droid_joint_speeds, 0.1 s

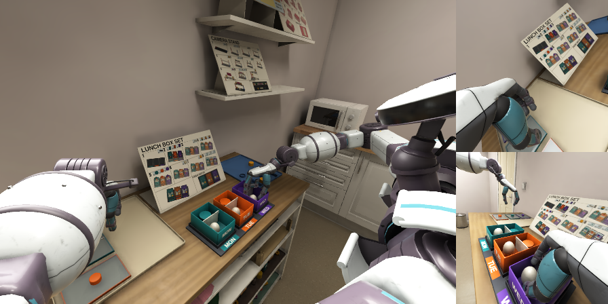R joints 116 69 -104 124 93 -26 14, 593 -132 65, -14 42 -90, 77 62 17, 27, tips 21 26 153, 22 91 155, 9 56 79. L joints 136 72 -109 102 90 -49 7, 755 409 155, 0 0 -100, -92 39 0, 43, tips 22 -26 153, 34 -90 155, 9 -90 154. Torso joints 421. Base. Camera 178 552 628, 60 -69 -41, -73 -68 7

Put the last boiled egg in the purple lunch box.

[0.16, 0.07, 0.15, 0.06, 0.18, -0.22, 0.01, 0.75, 0.000, 0.000, 0.000, 0.000, 0.000, 0.000, 0.000, 0.000, 0.000, 0.01, -0.01, 0.01, 0.00, 0.00, -0.01, 0.00, 0.63, 0.000, 0.000, 0.000, 0.000, 0.000, 0.000, 0.000, 0.000, 0.000, -0.006, 0.000, 0.000, 0.00]
